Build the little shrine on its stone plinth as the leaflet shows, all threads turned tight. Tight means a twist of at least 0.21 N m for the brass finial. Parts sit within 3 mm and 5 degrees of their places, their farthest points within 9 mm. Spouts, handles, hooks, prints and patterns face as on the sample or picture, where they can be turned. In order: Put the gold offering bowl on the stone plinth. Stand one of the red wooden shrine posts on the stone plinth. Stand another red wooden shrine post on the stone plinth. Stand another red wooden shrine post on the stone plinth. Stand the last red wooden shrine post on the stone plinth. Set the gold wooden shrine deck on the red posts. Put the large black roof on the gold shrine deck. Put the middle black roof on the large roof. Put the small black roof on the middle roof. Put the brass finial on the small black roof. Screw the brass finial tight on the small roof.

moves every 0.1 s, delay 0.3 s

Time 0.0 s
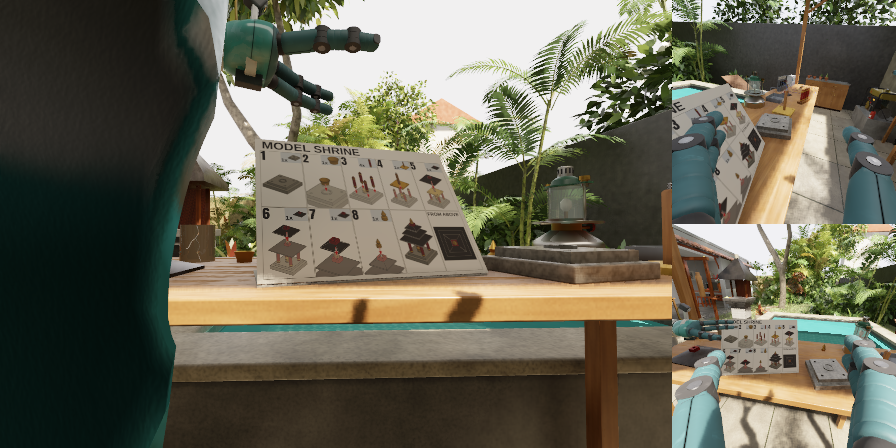C498 R569425292480507598597492521126t500425646i512574647m488574647e600494236 L502447350593507535536494407126t500575645i512426647m488426647e393493318 E548499

hold
R500498500e506496493 L500498500
R499492499e516487481 L499492499e506501505
R499484498e520477472 L499485499e509498507
R499478499501500499500e519470469 L499478499501500499500e508491507
R498473499e516465472 L499473500e508484507
R499472499e512464476 L498472500e507481508
R499474499e507468480 L499474499e505481505
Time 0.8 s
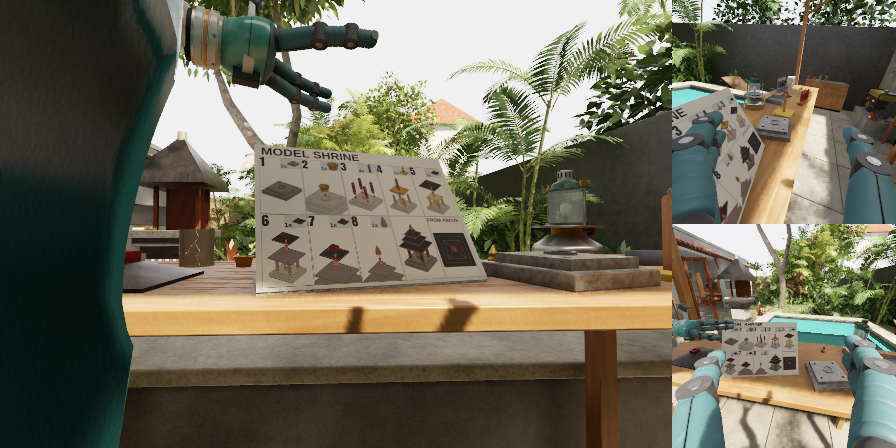C498 R568424291480506598597491521126t500425646i512574647m488574647e607490226 L501447349594506535535495407126t500575645i512426647m488426647e396496320 E548499

R499479499e503473481 L500478499e503482502
R499476498e502472481 L499476499e502480501
R499477499500500499500e501472481 L499477499500500500500e501481500
R499476499e499471481 L499477500501500499500e501480500
R499479499e498474480 L499479500e500481499
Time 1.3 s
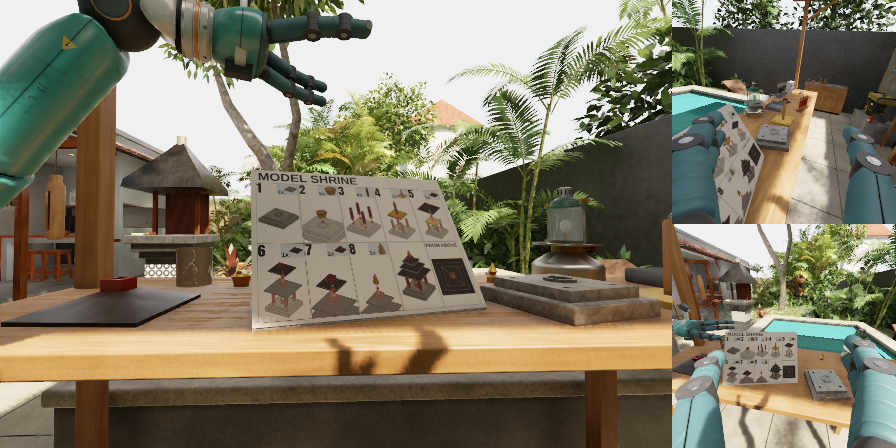C498 R566423289480506598597491521126t500425646i512574647m488574647e609486213 L499445348594506535535495407126t500575645i512426647m488426647e397499321 E548499

R499480500e497475480 L499480500e500480499
R500481500e495476479 L500481500e500480499
R501482500e494475477 L500481500e500480498
R502486502e492477475 L501484501499499501500e500481498
R504493503499500501500e490483474 L502493503e499484495
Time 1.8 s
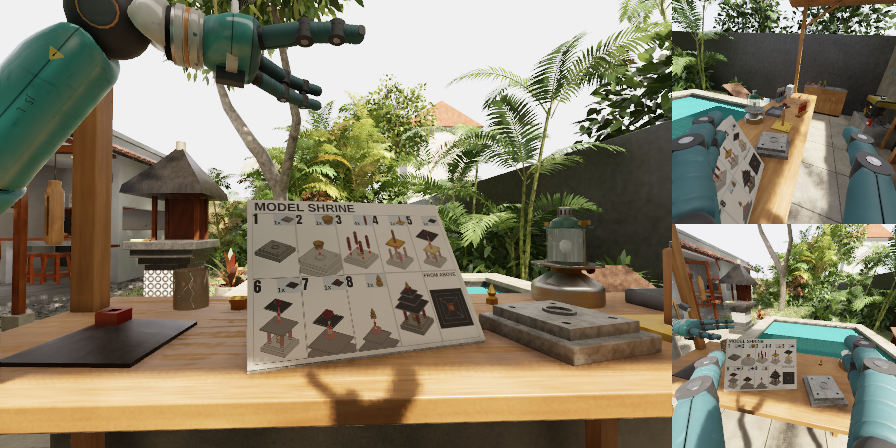C498 R564426287480506598597490521126t500425646i512574647m488574647e606485202 L498448347594505535535495406126t500575645i512426647m488426647e396503320 E548499

R506501504499500502500e494490480 L504501504498500502500e500492497
R504505504499500502500e499497490 L503505503
R503507504 L502505502
hold
hold
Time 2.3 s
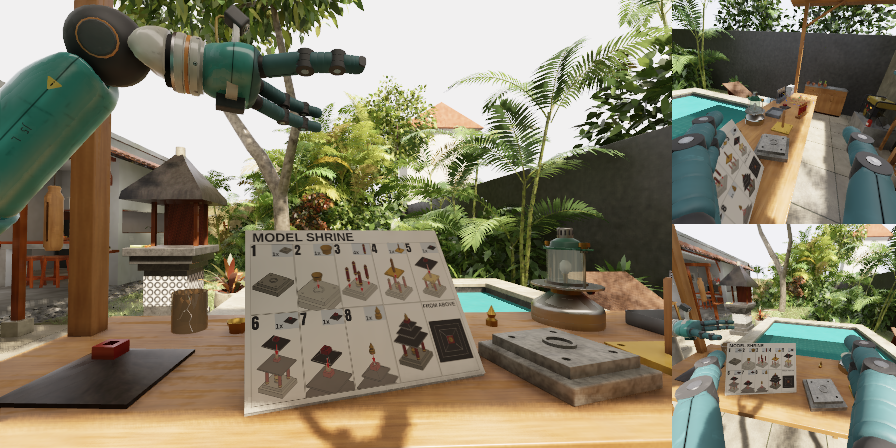C498 R566436289480507598598493521126t500425646i512574647m488574647e602489191 L499458348593508535535494407126t500575645i512426647m488426647e396509318 E548499

E488506
hold
hold
hold
hold
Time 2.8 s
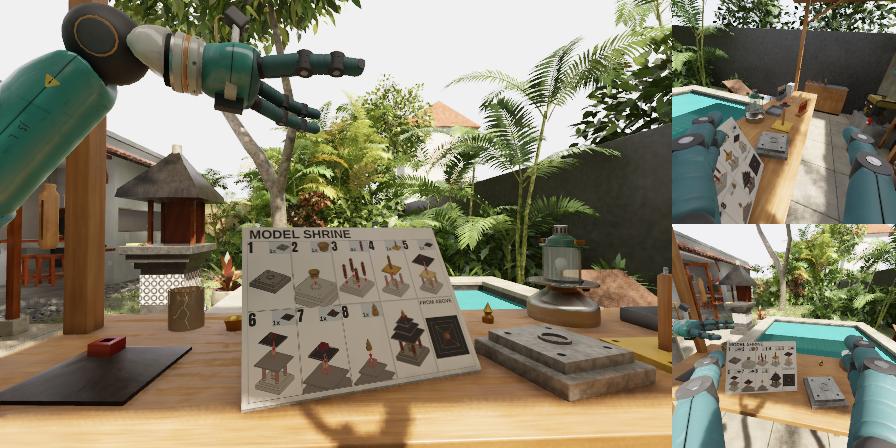C499 R564434290477507597597492524126t500425646i512574647m488574647e604489194 L495456347592508538538494408126t500575645i512426647m488426647e393508315 E547500

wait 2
B503499502
B509497508
B518494515
B527490522
B536487528
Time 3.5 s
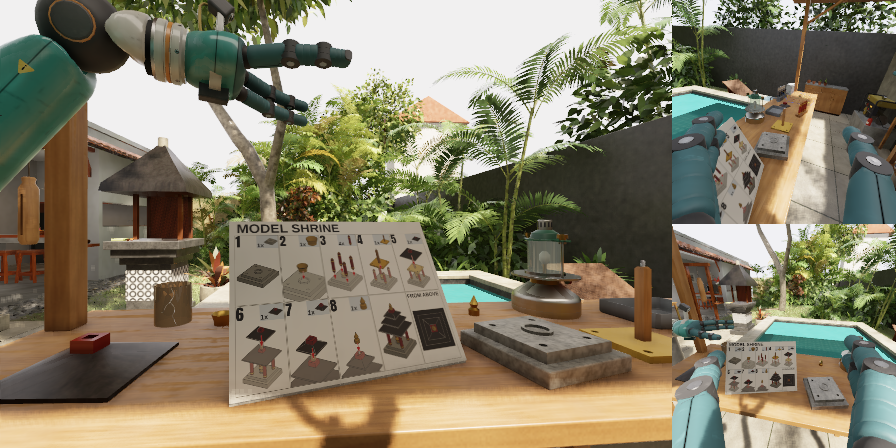C500 R563434291476507597597492525126t500425646i512574647m488574647e605488196 L494456347592507539539494408126t500575645i512426647m488426647e393508314 E546500

B543485534
B549484539
B555482544
B559481548
B563480551
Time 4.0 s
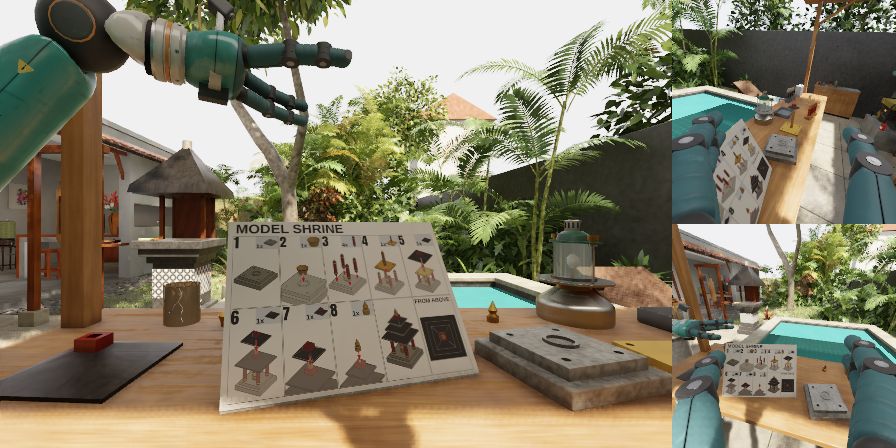C500 R563434291476507597597492525126t500425646i512574647m488574647e607488199 L494456347592507539539494408126t500575645i512426647m488426647e394508314 E546500

R501500500 B565479553
B567479554
B566479553
B565480552
B564480551
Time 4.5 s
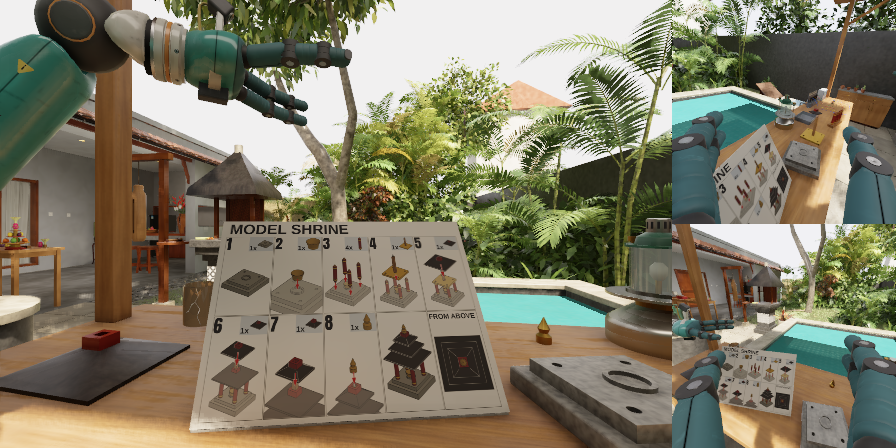C500 R563434291476507597597492525126t500425646i512574647m488574647e604488195 L494456347592507539539494408126t500575645i512426647m488426647e392508314 E546500

B560481549
B556482545
B550483540
B543485535
B536488530
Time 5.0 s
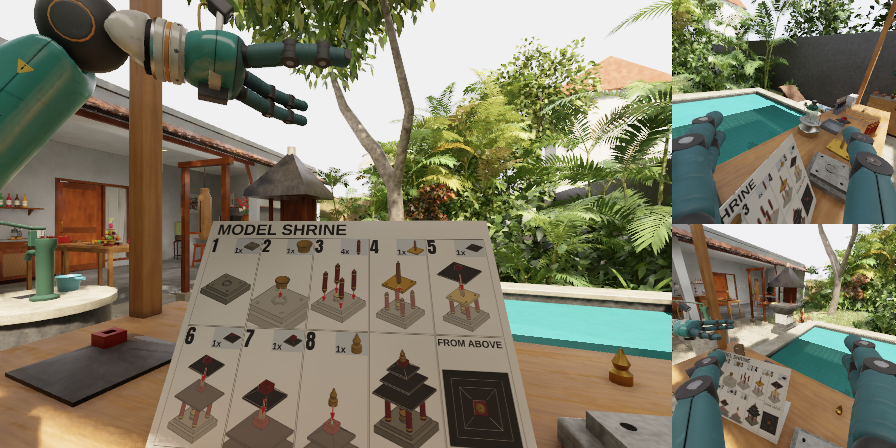C500 R563434291476507597597492525126t500425646i512574647m488574647e607488198 L494456347592508539539494408126t500575645i512426647m488426647e393508313 E546500

B528491523
B520493516
B511496509
hold
hold
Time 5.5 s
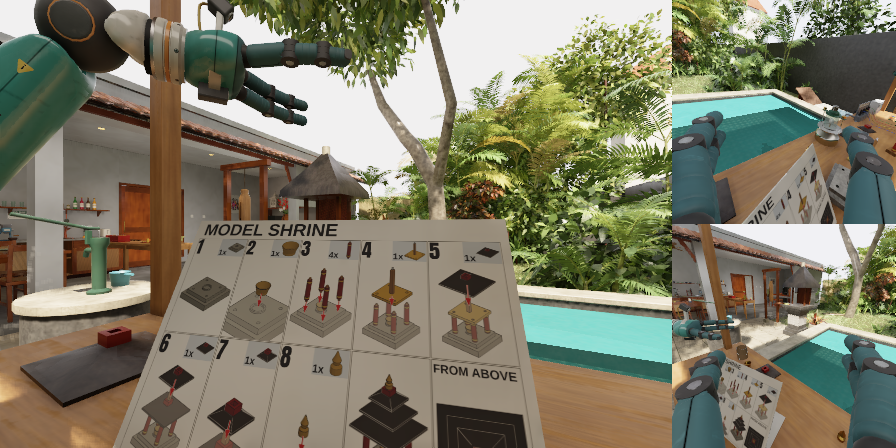C500 R563434291476507597597492525126t500425646i512574647m488574647e605488196 L494456347592508539539494408126t500575645i512426647m488426647e392508313 E546500

hold
hold
hold
hold
hold
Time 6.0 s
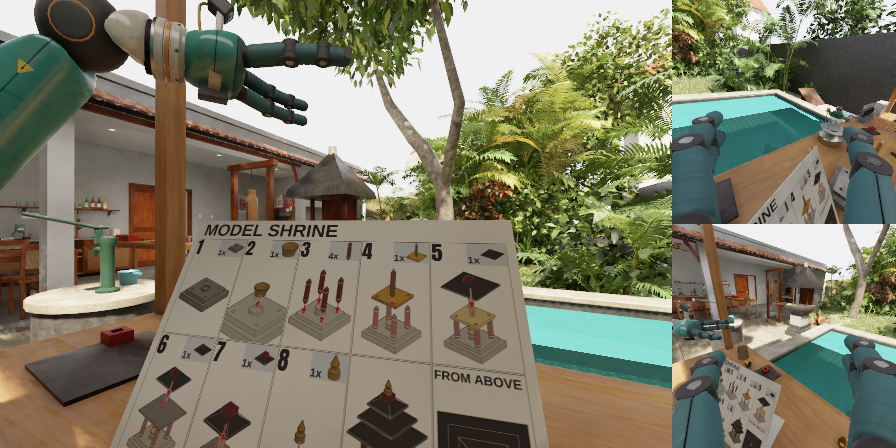C500 R563434291476507597597492525126t500425646i512574647m488574647e604488195 L494456347592507539539494408126t500575645i512426647m488426647e392508314 E546500

E499500
R500500500 E487503
E463510
E429519
L500500500 E397528
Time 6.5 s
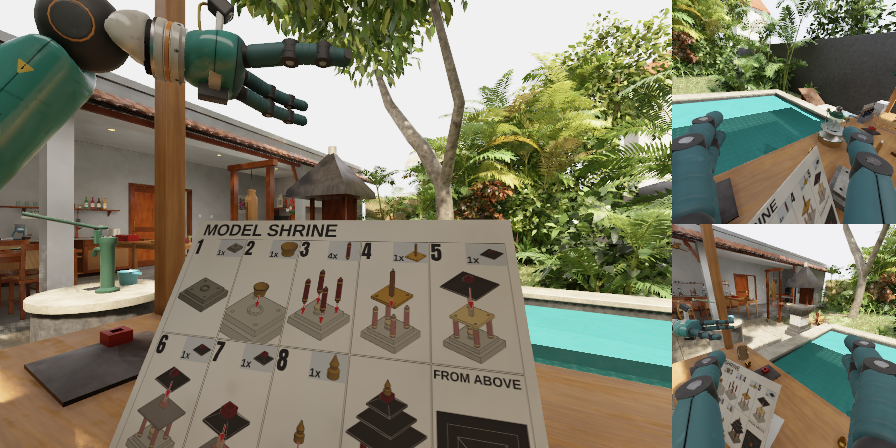C500 R563434291475507597596492525126t500425646i512574647m488574647e604488196 L493456347592507539540494408126t500575645i512426647m488426647e392508313 E546500

E372534
E361537
E361537
E376533
E402526
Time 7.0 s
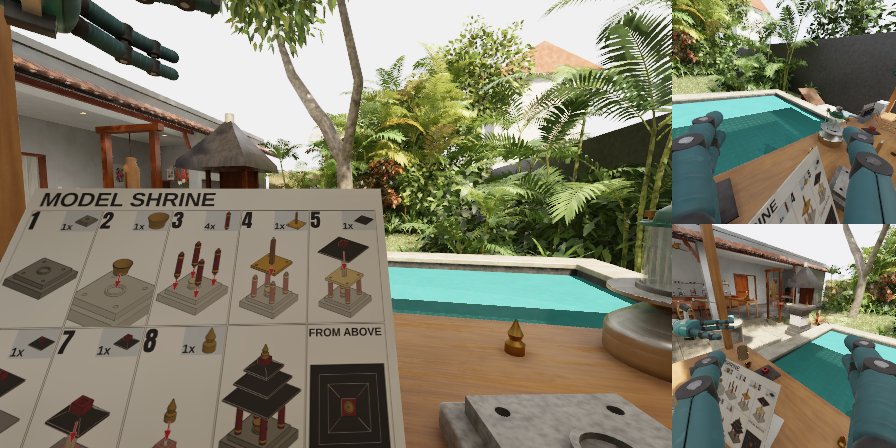C507 R528431312435507576575492565126t500425646i512574647m488574647e608486244 L441453331565507576576494435126t500575645i512426647m488426647e365505256 E519507

E438517
hold
hold
hold
hold
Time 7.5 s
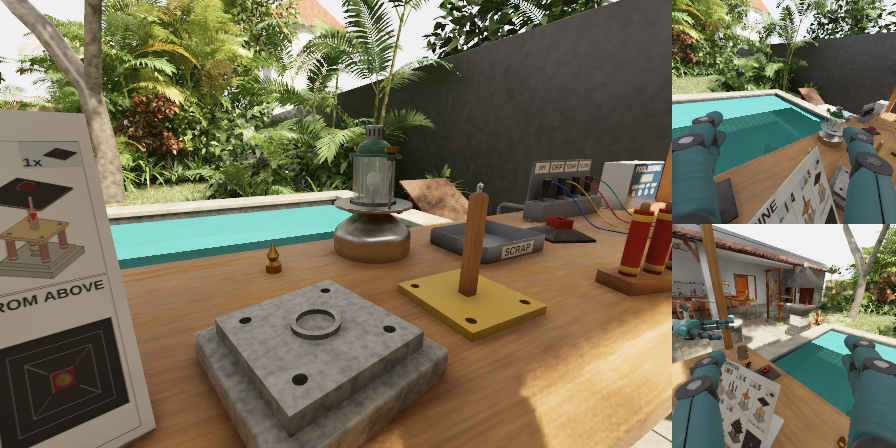C515 R479428313405507530529492595126t500425646i512574647m488574647e583482299 L395450284515507599599494486126t500575645i512426647m488426647e371502180 E487516

hold
hold
L498501500499500500500t500497500i500503500m500503500
L494504500498499500500t500489500i500511500m500511500
L485509501496497499500t500488500i500512500m500512500
L476516501493496499500t500490500i500511500m500511500
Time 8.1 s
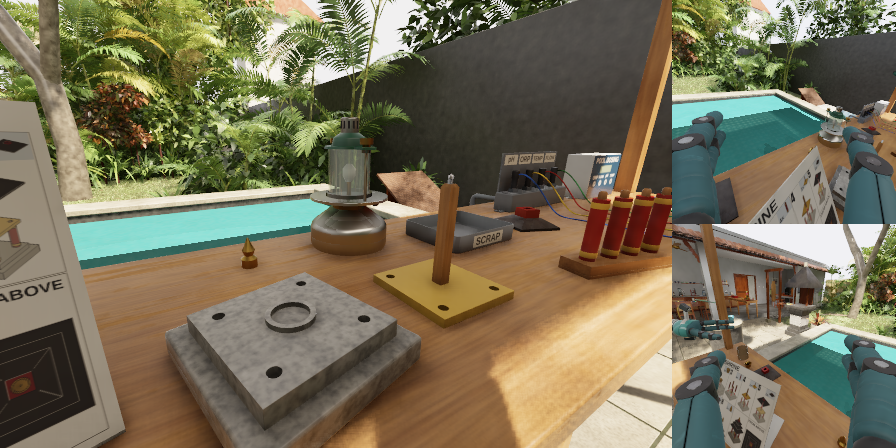C516 R477428313404507527527492596126t500425646i512574647m488574647e581482301 L393450281512508599599494488126t500573646i512428647m488428647e372501177 E486516

L467523501490495499500t500493500i500511500m500511500
L462528502488494498500t500494500i500511500m500511500
L460532502487493498500t500495500i500511500m500511500
L461533502486493498500t500494500i500511500m500511500
L461533503486493498500t500493500i500504500m500504500
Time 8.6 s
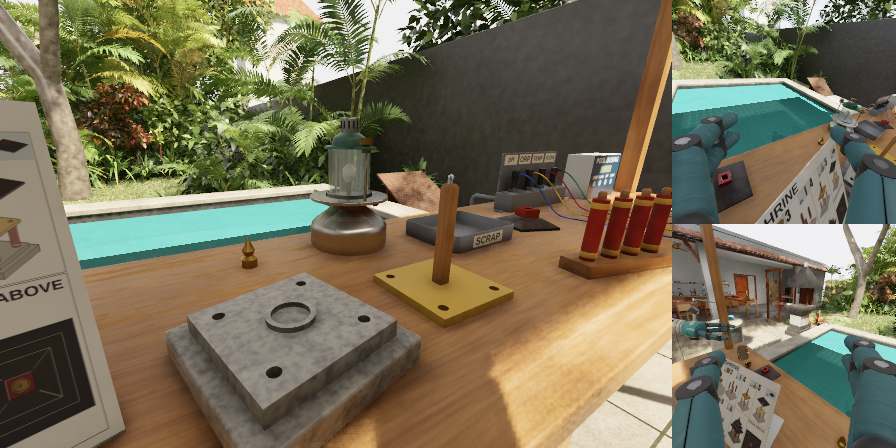C516 R477428313404507527527492596126t500425646i512574647m488574647e581482301 L380460282505522597599491497096t500559646i512446647m488446647e372501173 E486516

L461533503487493498500t500492500i500504500m500504500
L461534503487493499500t500491500i500503500m500503500
L462535503487493499500t500501500
L463536503487493498500t500493499i500509499m500509499
L463536503487492498500t500497500i500501500m500501500
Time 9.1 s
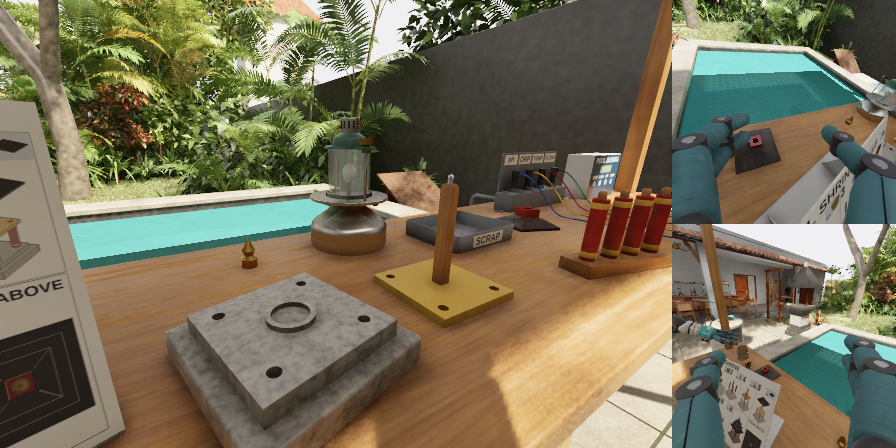C516 R477428313404507527527492596126t500425646i512574647m488574647e581482301 L356481283494547588598488513074t500547646i512456647m488456647e371496172 E486516

L463536503487492499500
L464537503487493499500t500499500
L466538504487493498500
L466539504486493498500
L467540504487493498500e496496526
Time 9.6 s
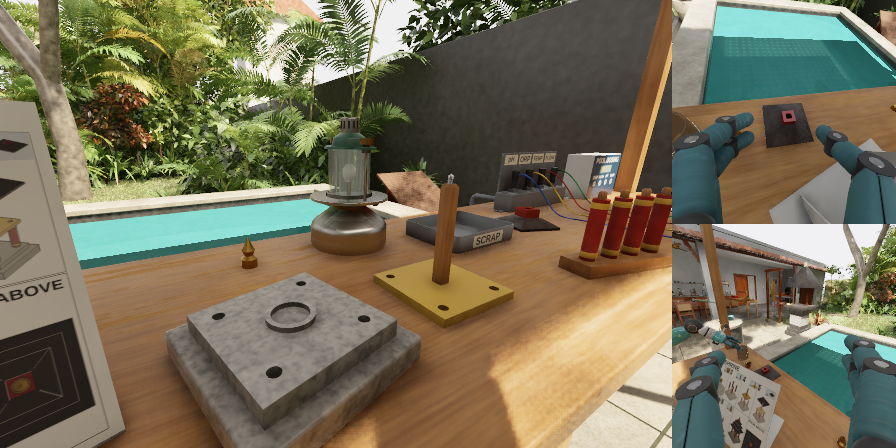C516 R477428313404507527527492596126t500425646i512574647m488574647e581482301 L338499284486565574596490527069t500544646i512458647m488458647e369489176 E486516

L468541504487493499500e498503530
L471544505487493499500e500508533
L474542505488493499500
L481541505489493498500
L486533505491495499500
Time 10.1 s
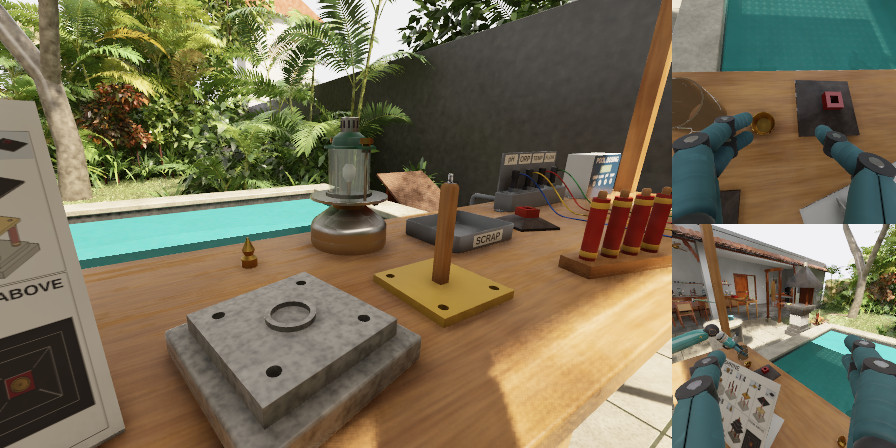C516 R477427313404507528527492596126t500425646i512574647m488574647e581482301 L319524286480583552591496542069t500543646i512458647m488458647e368488190 E486516

L492522503493497500500
L497512501496498500500
L499505501
hold
hold
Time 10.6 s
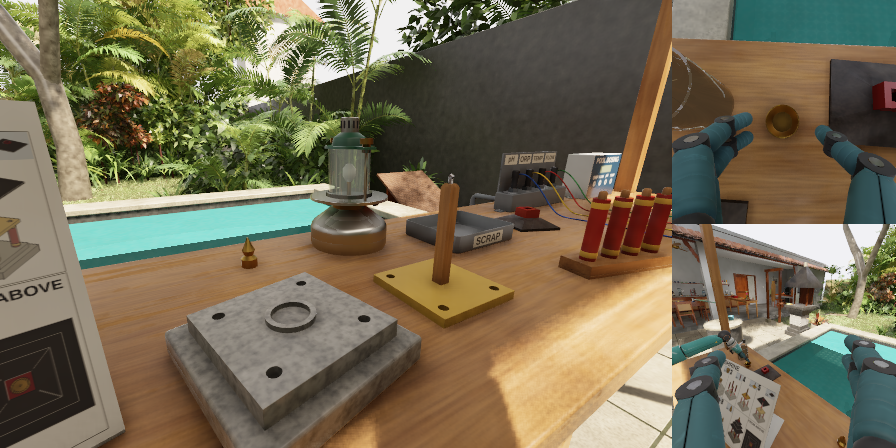C516 R477427313404507527527492596126t500425646i512574647m488574647e581482301 L314537287479590539588500548069t500543646i512458647m488458647e369491203 E486516

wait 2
L500501500
L500504500
L500511501
L499517502
L498522504
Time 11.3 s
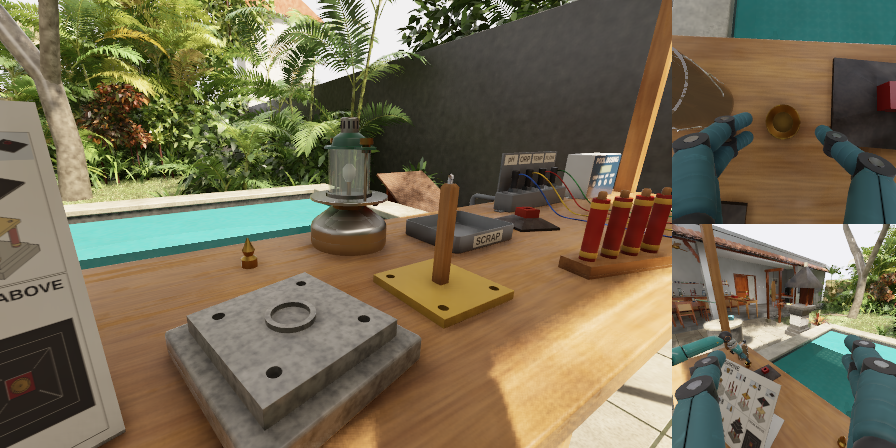C516 R477428313404507527527492596126t500425646i512574647m488574647e581482301 L314538288479589539588500548069t500543646i512458647m488458647e369492204 E486516

L497524505
L497520505
L498515504
L499508502
L500503501
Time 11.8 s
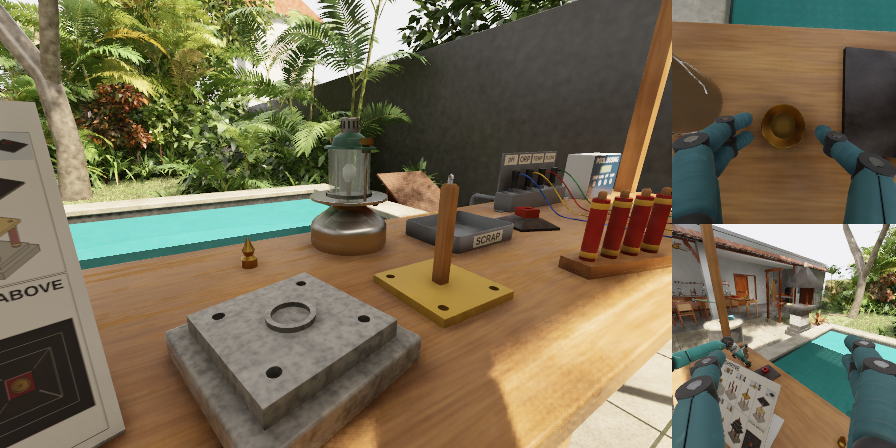C516 R477428313404507527527492596126t500425646i512574647m488574647e581482301 L313549290479590539588500548069t500543646i512458647m488458647e371496207 E486516

hold
L500500500t500496500i500504500m500504500
Lt500488500i500512500m500512500
Lt500488500i500512500m500512500
Lt500488500i500512500m500512500
Lt500498499i500502499m500502499
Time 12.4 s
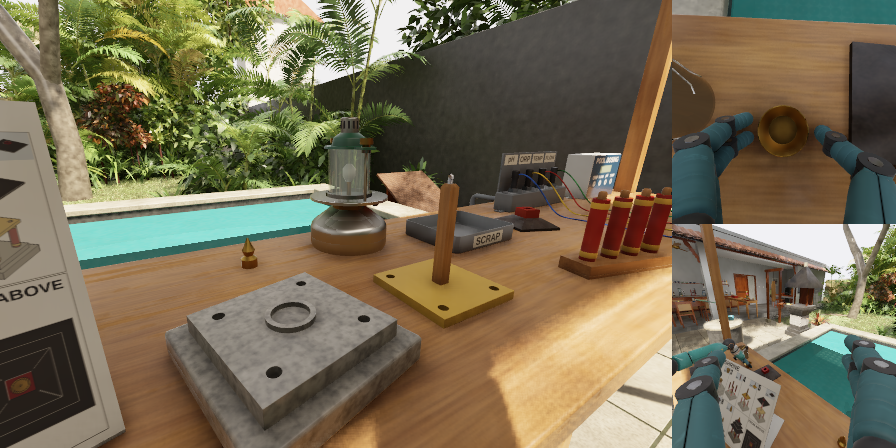C516 R477428313404507527527492596126t500425646i512574647m488574647e581482301 L313551290479590539588500548055t500536646i512464647m488464647e371497208 E486516

Lt500495499i500504499m500503499
Lt500490497i500508498m500506498
Lt500487497i500511498m500509498
hold
Lt500487497i500513497m500509498
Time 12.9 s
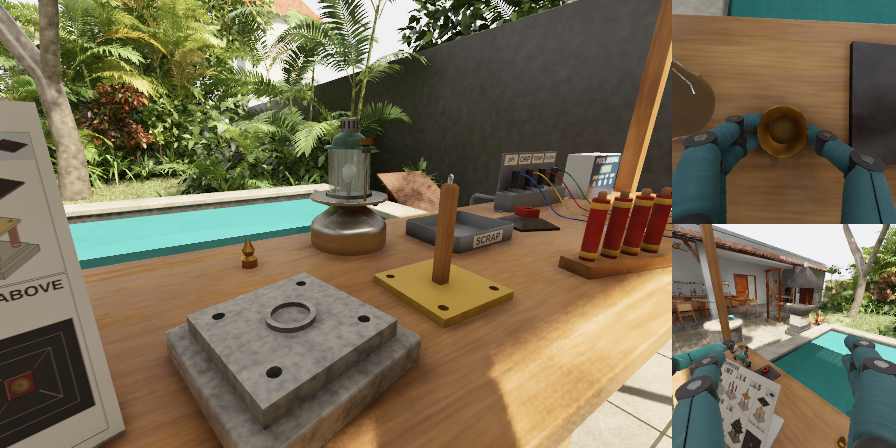C516 R477428313404507527527492596126t500425646i512574647m488574647e581482301 L313551290479590539588500548043t500530645i512469647m488471646e371497208 E486516

hold
hold
R502501501500501500500t500508500i500492500m500492500 L500499500
R507503502499502500500t500512500i500488500m500488500 L500497500
R517508505498504499500t500511500i500489500m500489500 L500492500
R527513509497507498500t500508499i500490499m500490499 L500485500
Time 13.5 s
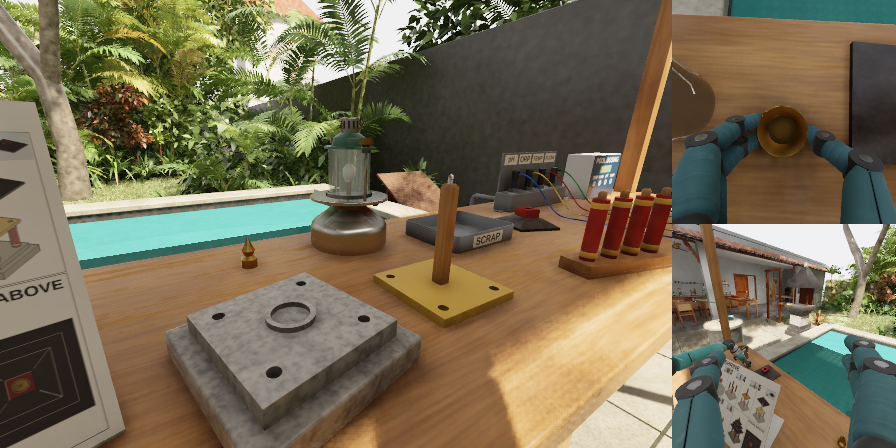C516 R477428313404507528527492596126t500427646i512571647m488571647e581482301 L313551290479590539588500548042t500530645i512469646m488472646e371497208 E486516

R536519511496510498500t500507500i500489500m500489500 L501474500500501500500
R542523513496512498500t500506500i500489500m500489500 L503465500500503500500
R544526514496512498500t500506500i500488500m500488500 L506456501500505500500e496484498
R544527515495512497500t500507500i500489500m500489500 L509449501500507500500
R544527515495512497500t500508500i500489500m500489500e533514477 L514447502500508500500
